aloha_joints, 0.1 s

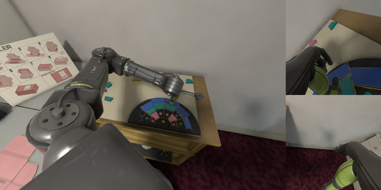R joints 77 42 -47 107 -123 103 -133, 520 -206 256, 0 0 -100, 100 0 0, 96, tips 15 -12 123, 21 106 124, 4 106 125, -13 107 122, -28 104 102. L joints 80 50 -94 121 41 -85 95, 471 202 53, 0 0 -100, -94 -33 0, 20, tips 16 -22 107, 17 -70 108, 7 -44 66, -10 -41 57, -22 -41 52. Torso joints 311. Base. Head 44 49. Camera 78 55 537, 47 46 -75, 70 -72 0
[1.392, 0.876, -1.645, 2.108, 0.711, -1.484, 1.655, 0.21, 0.016, -0.022, 0.107, 0.017, -0.070, 0.108, 0.007, -0.044, 0.066, -0.010, -0.041, 0.057, -0.022, -0.041, 0.052, 1.335, 0.738, -0.823, 1.874, -2.143, 1.793, -2.313, 1.00, 0.015, -0.012, 0.123, 0.021, 0.106, 0.124, 0.004, 0.106, 0.125, -0.013, 0.107, 0.122, -0.028, 0.104, 0.102, 0.311, 0.000, 0.000, 0.000, 0.774, 0.852]

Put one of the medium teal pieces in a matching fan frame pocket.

[1.431, 0.859, -1.640, 2.039, 0.759, -1.461, 1.638, 0.27, 0.016, -0.019, 0.107, 0.016, -0.075, 0.108, 0.007, -0.044, 0.072, -0.010, -0.040, 0.062, -0.022, -0.040, 0.056, 1.337, 0.737, -0.823, 1.872, -2.143, 1.794, -2.314, 1.00, 0.015, -0.012, 0.123, 0.021, 0.106, 0.124, 0.004, 0.106, 0.125, -0.013, 0.107, 0.122, -0.028, 0.104, 0.102, 0.310, 0.000, 0.000, 0.000, 0.773, 0.852]
